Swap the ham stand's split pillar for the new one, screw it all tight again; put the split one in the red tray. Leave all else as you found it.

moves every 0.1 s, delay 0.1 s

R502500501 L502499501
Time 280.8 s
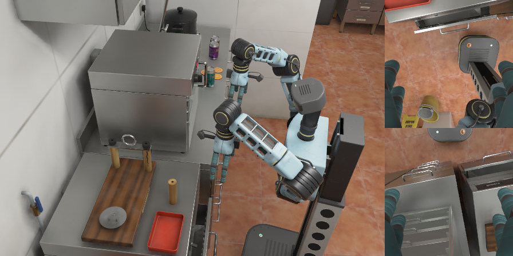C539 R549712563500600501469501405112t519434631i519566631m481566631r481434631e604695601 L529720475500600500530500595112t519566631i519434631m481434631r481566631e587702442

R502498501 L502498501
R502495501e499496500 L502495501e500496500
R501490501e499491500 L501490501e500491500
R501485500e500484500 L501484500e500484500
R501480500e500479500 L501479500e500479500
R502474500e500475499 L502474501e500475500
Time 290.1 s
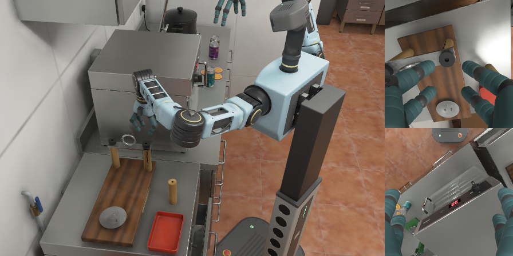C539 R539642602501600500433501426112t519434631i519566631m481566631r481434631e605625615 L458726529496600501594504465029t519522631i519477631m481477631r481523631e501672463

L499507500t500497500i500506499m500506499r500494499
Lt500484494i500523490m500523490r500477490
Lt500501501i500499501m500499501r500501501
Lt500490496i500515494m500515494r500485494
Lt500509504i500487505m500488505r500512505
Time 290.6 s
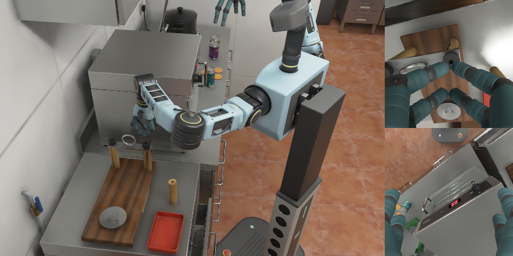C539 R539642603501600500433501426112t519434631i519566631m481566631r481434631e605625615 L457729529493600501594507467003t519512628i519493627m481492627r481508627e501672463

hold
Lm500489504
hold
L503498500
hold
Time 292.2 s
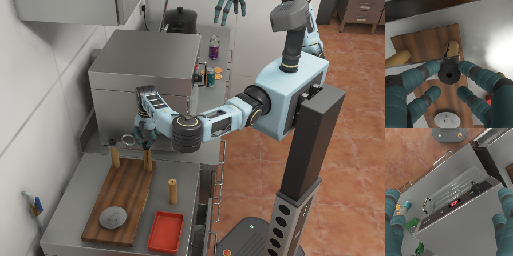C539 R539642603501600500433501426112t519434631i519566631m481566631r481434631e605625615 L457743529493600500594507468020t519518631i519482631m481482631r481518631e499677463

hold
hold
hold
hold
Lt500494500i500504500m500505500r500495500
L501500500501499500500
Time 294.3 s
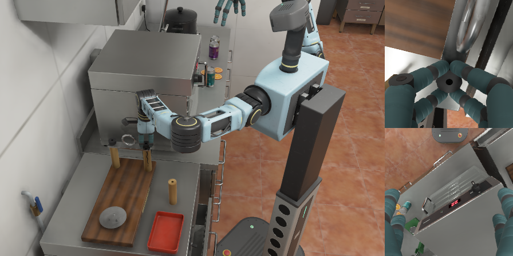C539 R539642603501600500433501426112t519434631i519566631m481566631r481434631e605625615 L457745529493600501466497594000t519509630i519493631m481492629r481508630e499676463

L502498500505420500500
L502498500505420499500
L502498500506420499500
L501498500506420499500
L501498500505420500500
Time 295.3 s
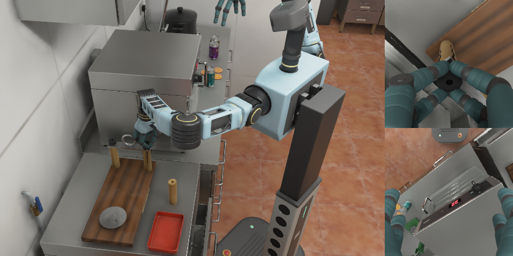C539 R539642603501600500433501426112t519434631i519566631m481566631r481434631e605625615 L457745529493600500446497416000t519508629i519494630m481492630r481509630e499674464

L502498499506424500500
L502498499504445500500
L502498499502468500500
hold
hold
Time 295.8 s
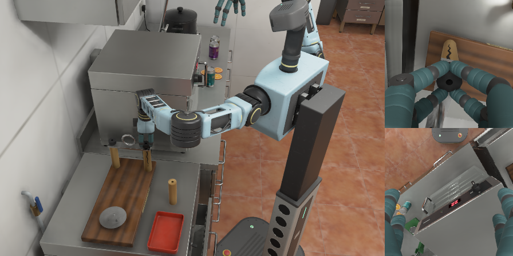C539 R539642603501600500433501426112t519434631i519566631m481566631r481434631e605625615 L457745529494600501514501401000t519508629i519494630m481492630r481508630e499673464

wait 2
L502498499500501501500t499496499i500510495m500507497r500490496
L502497499t499502500i500502498m500501499r500498498
L502494499500503501500t499508502i500492500m500493501r500507500
L502491499500507501500t499510502i500489501m500490501r500510501
L502489499499519501500t500510502i500488501m500490501r500510501
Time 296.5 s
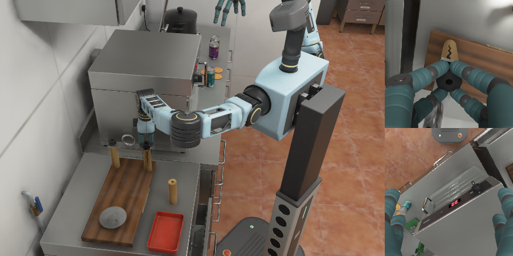C539 R539642603501600500433501426112t519434631i519566631m481566631r481434631e605625615 L457744529494600501513502401006t519512630i519490630m481489630r481511630e500672464

L502490499498532501500t500507501i500491501m500493501
L502493500497549501500t500502500i500496500m500497500r500503500
L502496500496562501500i500500499m500499500r500501500
L502498500495571501500i500502500m500501500r500499500
L502499500494574501500t500499500
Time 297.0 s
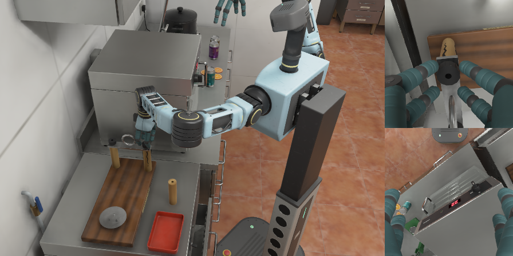C539 R539642603501600500433501426112t519434631i519566631m481566631r481434631e605625615 L457741529493600501458498409022t518519631i519481631m481481631r481519631e500672463

L502499500494576501500i500501500
L502499500495576501500
L502499500495576501500
L502499499495576501500
L502499499495576501500
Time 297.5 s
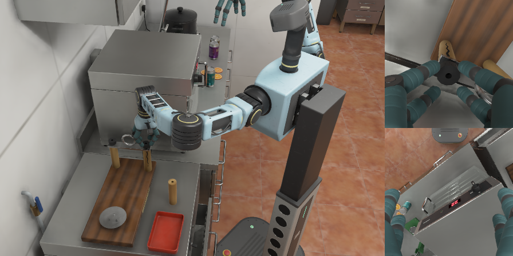C539 R539642603501600500433501426112t519434631i519566631m481566631r481434631e605625615 L457741529493600501401493491020t518519631i519482631m481482631r481518631e500674463

L502499500495576501500
L502499500495576501500
L501499500495576501500
L501499500495576501500
L502499500495576501500
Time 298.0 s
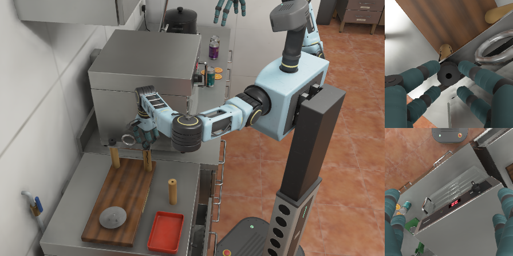C539 R539642603501600500433501426112t519434631i519566631m481566631r481434631e605625615 L457741529494600501444495583020t518518631i519482631m481482631r481518631e500676463

L502499500495576501500
L502499500495576501500
L502499500495576501500
L502499500495576501500
L502499499495576501500
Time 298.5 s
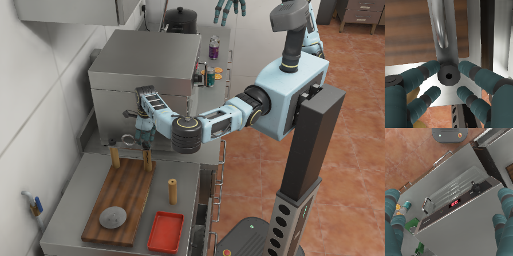C539 R539642603501600500433501426112t519434631i519566631m481566631r481434631e605625615 L457741529494600501544502590020t518518631i519482631m481482631r481518631e500677463

L502499499495576501500
L502499499495576501500
L502499500495576501500
L501499500495576501500
L501500500495575501500
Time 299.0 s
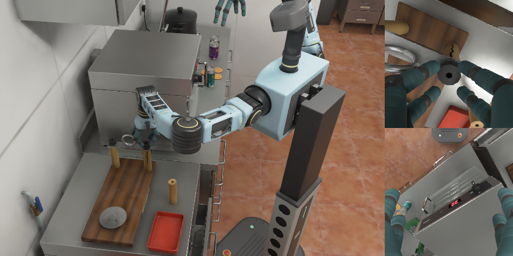C539 R539642603501600500433501426112t519434631i519566631m481566631r481434631e605625615 L457741529493600501600507495020t518518631i519482631m481482631r481518631e500677463

L501503500495569501500
L502507500496560501500
L502509500497545500500
L502510500498531500500
L502507500499517500500
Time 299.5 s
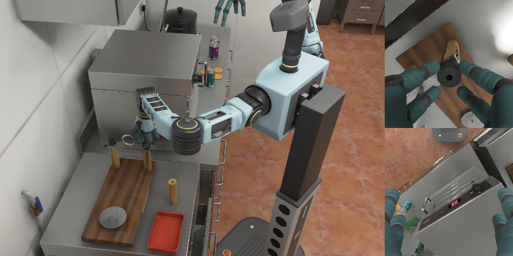C539 R539642603501600500433501426112t519434631i519566631m481566631r481434631e605625615 L457744529493600501570506429020t518518631i519482631m481482631r481518631e499679463

hold
hold
hold
hold
Lt500495500i500505500m500505500r500495500
L502498499500498500500
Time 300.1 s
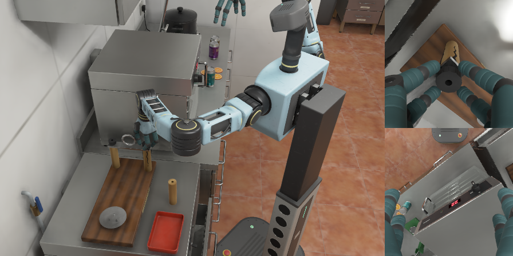C539 R539642603501600500433501426112t519434631i519566631m481566631r481434631e605625615 L457745529493600501562505422020t518518631i519482631m481482631r481518631e499679463

L502498499500496500500t500495500m500505500r500494500
L502499500500493500500t500495500i500505500m500505500r500494500
L502499500501483500500t500495500i500505500m500501500r500494500
L502499500502471500500t500500499i500505500r500494500
L501499500503454500500t500498499i500502499m500504499r500498499
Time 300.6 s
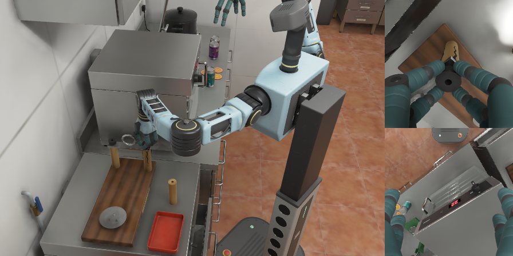C539 R539642603501600500433501426112t519434631i519566631m481566631r481434631e605625615 L457745529493600501570505429007t519512632i519488631m481486632r481511632e499679463

L501499500504440500500t500494498i500507497m500510497r500493497
L501499500504431500500t500490497i500511495m500515494r500489494
L502499500505427500500i500513495m500514494r500487494
L502499499505426500500t500492497i500512495
L502498499505426500500m500511495
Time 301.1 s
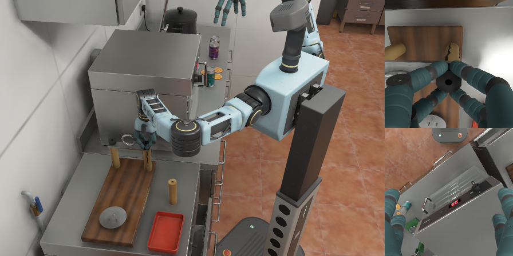C539 R539642603501600500433501426112t519434631i519566631m481566631r481434631e605625615 L457745529493600500600507507000t519508630i519492630m481491630r481508630e499680463

L502498499505425500500
L502498500506425500500r500488494
L502498500506425500500
L502498500506425500500
L502498500505425500500
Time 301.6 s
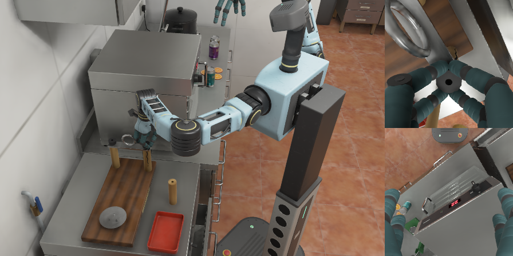C539 R539642603501600500433501426112t519434631i519566631m481566631r481434631e605625615 L457745529493600501545502589000t519507630i519492631m481492630r481507630e499679463

L502498500505425500500
L502498499505426500500
L502498499505426500500
L502498499505426500500
L502498499505425500500
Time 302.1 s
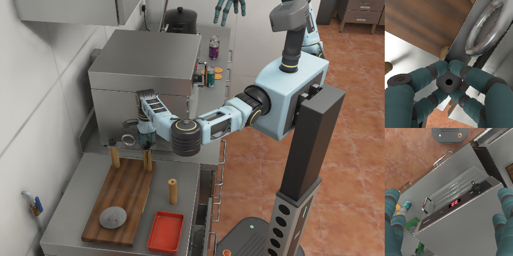C539 R539642603501600500433501426112t519434631i519566631m481566631r481434631e605625615 L457745529494600501446496584000t520507630i519492631m481492630r481508630e499679463

L502498499505425500500
L502498499505425500500
L502498499505425500500
L502498499505425500500
L502498499505425500500
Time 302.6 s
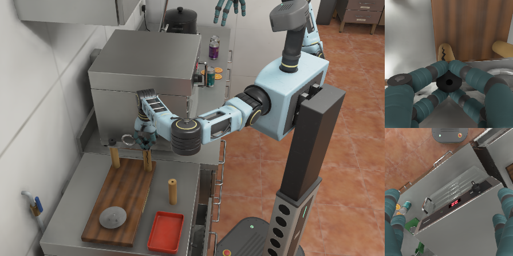C539 R539642603501600500433501426112t519434631i519566631m481566631r481434631e605625615 L457745529493600501400493496000t519507630i519492630m481492630r481508630e499679463

L502498499505425500500
L502498499506426500500
L502498499506429500500
L502498499504448500500
hold
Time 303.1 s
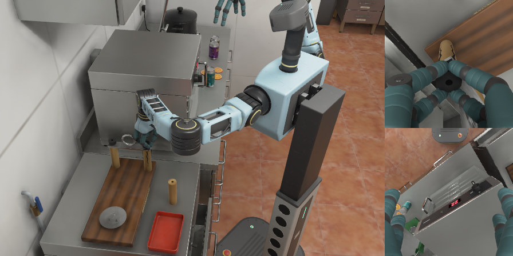C539 R539642603501600500433501426112t519434631i519566631m481566631r481434631e605625615 L457745529493600500451497413000t519507630i519492630m481492630r481508630e499679463

hold
hold
hold
hold
Lt499496498i500509496m500509496r500490496
L502496499t499502499i500501498m500502498r500498498
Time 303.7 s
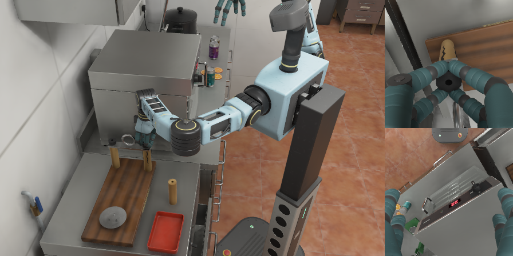C539 R539642603501600500433501426112t519434631i519566631m481566631r481434631e605625615 L457745529494600500466498406000t519506630i519492630m481492630r481508631e499679463

L502493499500502501500t499509501i500493500m500493500r500507500
L502490500500507501500t499511502i500490501m500490501r500510501
L502488500499518501500t499511502i500490501m500490501r500511501
L502489500498532501500t500507501i500492501m500493501r500508501
L502493500497548500500t500502500i500497500m500497500r500503500
L501496500496561500500m500500501
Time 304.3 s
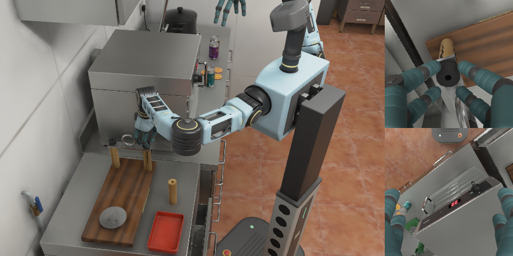C539 R539642602500600500433501426112t519434631i519566631m481566631r481434631e605625615 L457741529493600501446496416022t518519631i519481631m481481631r481519631e500678463

L502498500495570500500i500501500m500501500
L502499500495573501500
L502499500495575501500
L502499500495575501500
L502499500495575501500
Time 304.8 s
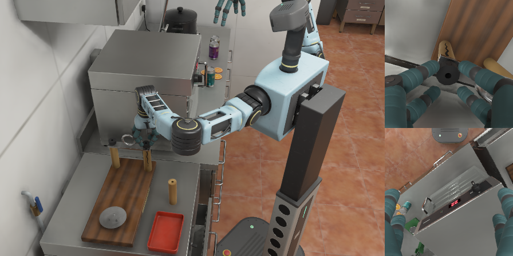C539 R539642603501600500433501426112t519434631i519566631m481566631r481434631e605625615 L457741529493600501400493496021t519519631i519481631m481482631r481519631e500678463

L502499500495575501500
L502499500495575501500
L502499499494575501500
L502499499494575501500
L502499500495575501500
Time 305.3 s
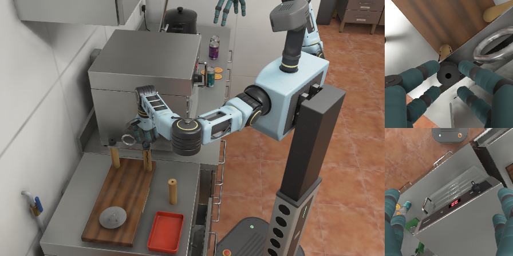C539 R539642603501600500433501426112t519434631i519566631m481566631r481434631e605625615 L457741529493600500456496590021t519519631i519481631m481482631r481519631e500679463

L502499500495575500500
L502499500495575500500
L502499500495575501500
L502500500495575501500
L502499500495575501500
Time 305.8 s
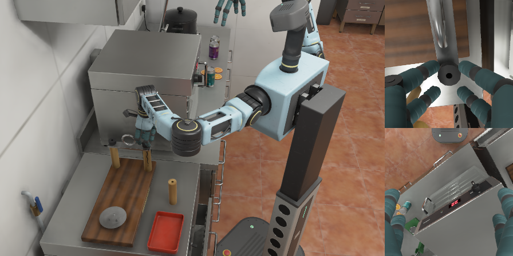C539 R539642603501600500433501426112t519434631i519566631m481566631r481434631e605625615 L457741529493600501546503589021t519519631i519481631m481482631r481519631e500679462

L501499500495575501500
L501499500495575501500
L501499500495575500500
L502499500494575500500
L502500500495573501500
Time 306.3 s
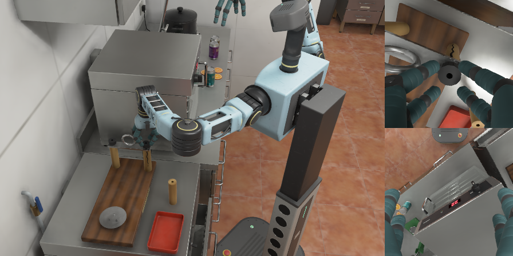C539 R539642603501600500433501426112t519434631i519566631m481566631r481434631e605625615 L457741529493600501600507505021t519519631i519481631m481482631r481519631e499680462

L502503499495568501500
L502507499496559501500
L502509499497544500500
L502510500498530500500
L502507500499517500500
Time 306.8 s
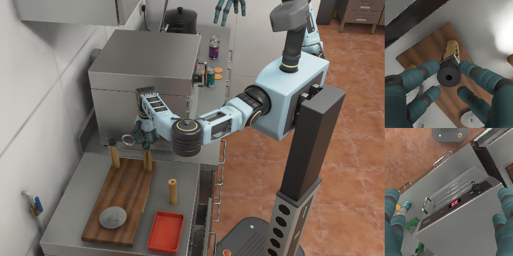C539 R539642603501600500433501426112t519434631i519566631m481566631r481434631e605625615 L457743529493600501570506429021t519519631i519481631m481482631r481519631e499680463

L502504500
hold
hold
hold
L501499500500498500500t500495500i500505500m500505500r500495500
L501499500500497500500
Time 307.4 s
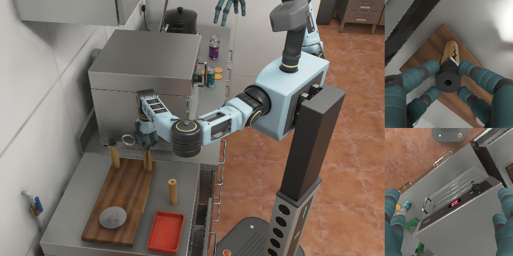C539 R539642603501600500433501426112t519434631i519566631m481566631r481434631e605625615 L457745529493600501562505422021t519519631i519481631m481482631r481519631e499680463

L501499500500496500500t500495500i500505500m500505500r500495500
L501499499500493500500t500495500i500505500m500505500r500495500
L502499499501483500500t500495500i500505500m500505500r500495500
L502499500502470500500t500497500i500502500m500505500r500495500
L502499500503454500500t500499500m500501500r500499500
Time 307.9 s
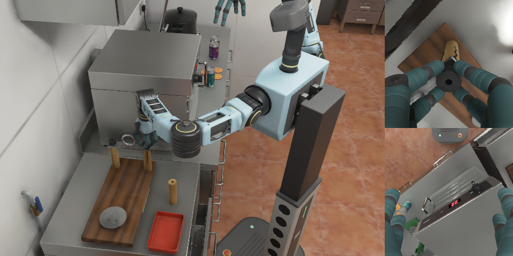C539 R539642603501600500433501426112t519434631i519566631m481566631r481434631e605625615 L457745529493600501572505430008t519512632i519487632m481488631r481512631e499681463

L502500500504440500500t500496498i500506497m500506497r500495498
L501500500505431500500t500493496i500511495m500511494r500490495
L502500500505427500500t500490496i500514494m500514494r500487494
L502499500505426500500t500491496
L502498500505426500500i500512495m500512495r500489495
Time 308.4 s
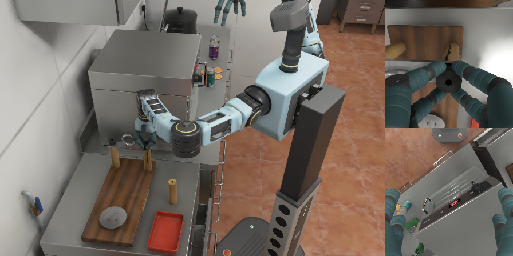C539 R539642603501600500433501426112t519434631i519566631m481566631r481434631e605625615 L457745529493600500599507508005t519510631i519489631m481490630r481510630e499681463

L501498500505426500500
L501498500506425500500
L501498500506425500500
L501499500506425500500
L501499500505425500500
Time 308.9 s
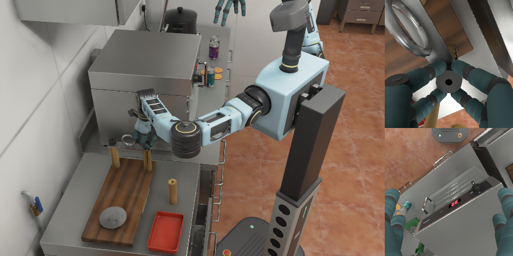C539 R539642603501600500433501426112t519434631i519566631m481566631r481434631e605625615 L457745529493600500543502590005t519510631i519489631m481490630r481510630e499681463

L501499500505425500500
L501499500505425500500
L501499500505426500500
L501499500505426500500
L501499499505425500500
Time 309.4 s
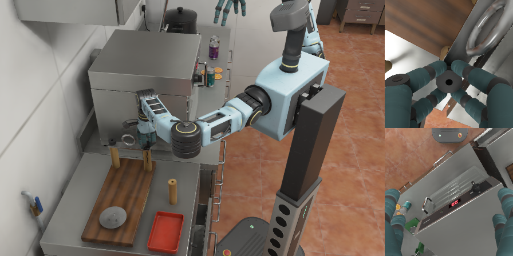C539 R539642603501600500433501426112t519434631i519566631m481566631r481434631e605625615 L457745529494600501445496583005t519510631i519490631m481491630r481510630e499681463

L501498499505425500500
L501498499505425500500
L501498499504425500500
L501499499504425500500
L502499499505425500500
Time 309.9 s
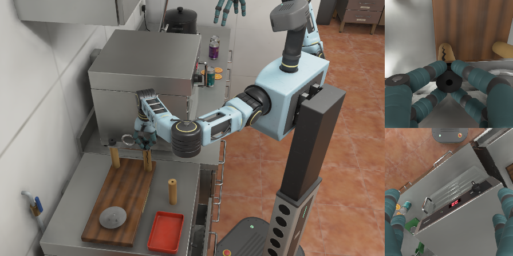C539 R539642603501600500433501426112t519434631i519566631m481566631r481434631e605625615 L457745529493600501400494494004t519510630i519490630m481490630r481510631e499681463

L502499499505426500500
L502498499505426500500
L502498499505429500500
L502499499504448500500
hold
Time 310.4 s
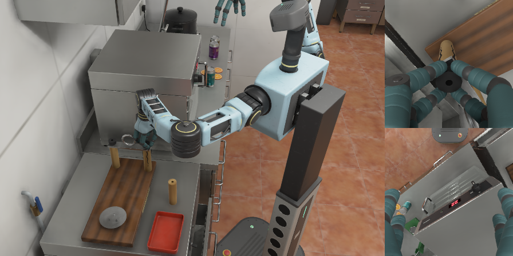C539 R539642603501600500433501426112t519434631i519566631m481566631r481434631e605625615 L457745529493600500452497412003t519510630i519490630m481490631r481510631e499681463

L502499499501488500500
hold
Lt499494498i501511496r501488495
hold
hold
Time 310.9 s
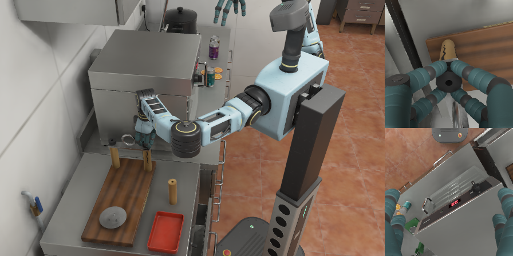C539 R539642603501600500433501426112t519434631i519566631m481566631r481434631e605625615 L457745529494600501468499405004t519510630i519490630m481490631r481510631e499681463

L502498499500501501500t499497499i500506498m500506498r500494498
L502497499t500500499i500500499m500501500r500500499
L502494499500503501500t500502500i500498500m500498500r500502500
L502490500499507501500t500504500i500496500m500496500r500504500
L502488500499518501500t500506500i500494500m500494499r500507500
L502488500498532501500t500507501i500494500m500494499r500507500
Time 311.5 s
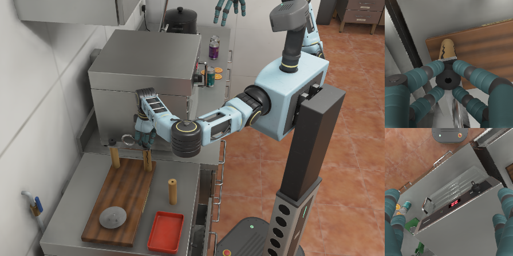C539 R539642602501600500433501426112t519434631i519566631m481566631r481434631e605625615 L457742529493600501462498408012t519514630i519486631m481485631r481514631e499680462

L502492500497549500500t499504501r500505500
L502496500495562500500i500498500m500498500r500502500
L502498500495570500500
L502499500495573501500
L502499500495574501500
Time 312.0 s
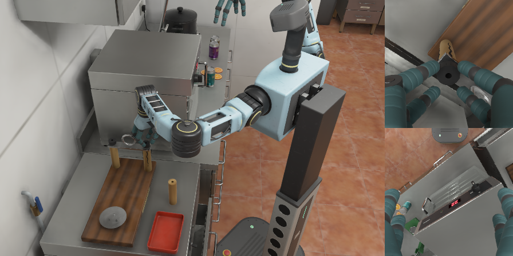C539 R539642603501600500433501426112t519434631i519566631m481566631r481434631e605625615 L457741529493600501407494465020t518518631i519482631m481481631r481518631e499680462

L502499500495575501500
L502499500495575501500
L501499500495575501500
L501499500495575501500
L502499499495575501500
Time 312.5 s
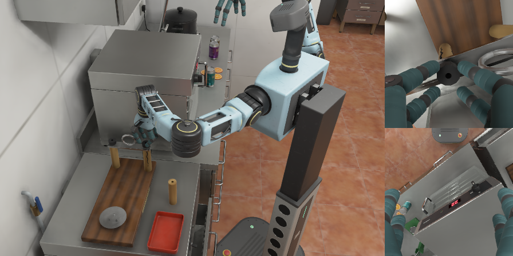C539 R539642603501600500433501426112t519434631i519566631m481566631r481434631e605625615 L457741529493600501422494563020t518518631i519482631m481481631r481518631e499680462

L502499499495576501500
L502499499495576501500
L502499500495575501500
L502499500495575501500
L502499500494575501500
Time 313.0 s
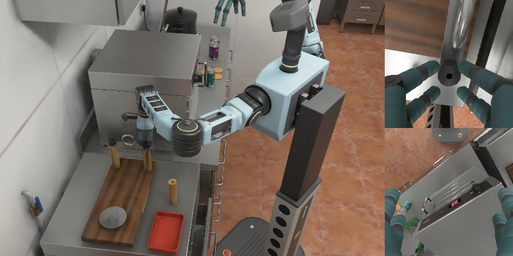C539 R539642603501600500433501426112t519434631i519566631m481566631r481434631e605625615 L457741529493600501516500599020t518518631i519482631m481481631r481518631e500679462

L502500500494575500500
L502500500494575500500
L501499500495575500500
L501499500495575501500
L502499500495575501500
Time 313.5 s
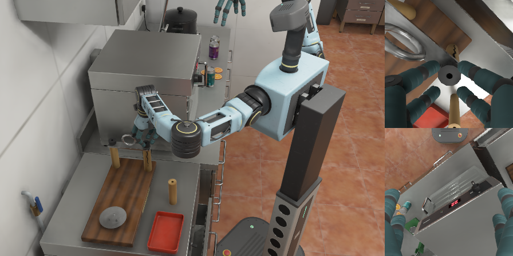C539 R539642603501600500433501426112t519434631i519566631m481566631r481434631e605625615 L457741529493600500593506536020t518518631i519482631m481481631r481518631e499681462

L502499500495575501500
L502500500495574500500
L502503500495569500500
L502507499496560500500
L502510499497545500500
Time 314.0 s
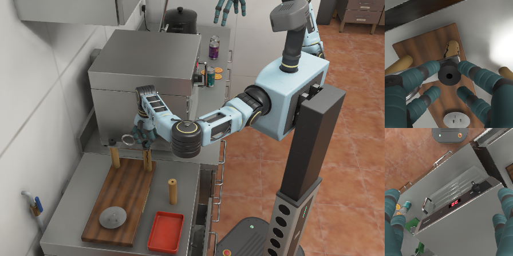C539 R539642603501600500433501426112t519434631i519566631m481566631r481434631e605625615 L457742529493600500581506442020t518518631i519482631m481481631r481518631e499681462

L502511499498530500500
L502507500499516500500
hold
hold
hold
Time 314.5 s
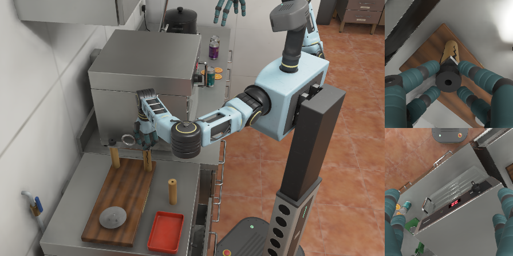C539 R539642603501600500433501426112t519434631i519566631m481566631r481434631e605625615 L457745529493600501563505422020t518518631i519482631m481481631r481518631e499681462

hold
L501500500t500495500i500504500m500505500r500495500
hold
L501500500500498501500t500495500i500504500m500505500r500495500
L502499500501494501500t500499500i500504500m500505500r500495500
L502499500501483501500i500504500m500505500r500495500
L502499500502471500500i500504500m500501500r500495500
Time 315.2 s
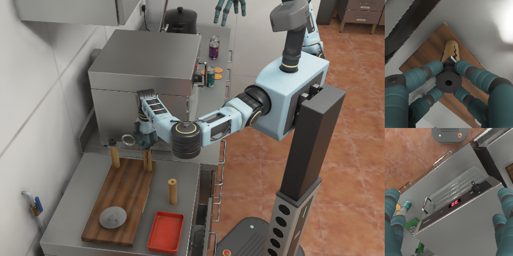C539 R539642603501600500433501426112t519434631i519566631m481566631r481434631e605625615 L457745529493600501566505425012t518514632i519486631m481487631r481512631e499681462

L501499500503454500500i500504501m500499500r500495500
L501499500504440499500i500504501r500494500
L502499500505431500500i500505500r500494500
L502500500506427500500i500507499
L501500500506426500500t500496498i500506497m500505498r500494497
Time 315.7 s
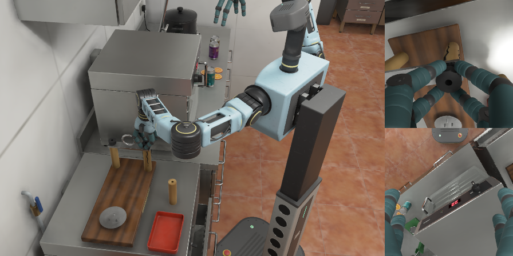C539 R539642603501600500433501426112t519434631i519566631m481566631r481434631e605625615 L457745529493600500599507486008t518514631i519489632m481486631r481509632e499681463

L501500500506426499500t500493497i500511495m500511496r500489494
L501500500505426499500t500490496i500516492m500515494r500485492
L501499500505425499500
L501499500505425500500m500510496
L501499500505425500500i500514493
